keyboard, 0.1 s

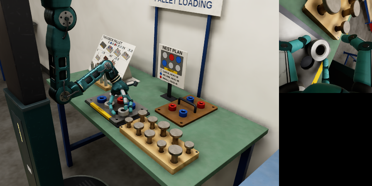R -75 625 1060, 20 72 -66, -69 -38 -62, 86, tips 0 -50 153, 46 26 153, -44 25 153. Base. Camera 1511, 1 45 90, 100 -1 0

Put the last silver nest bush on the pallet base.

> r1 w1 i2 q1 j1 x1
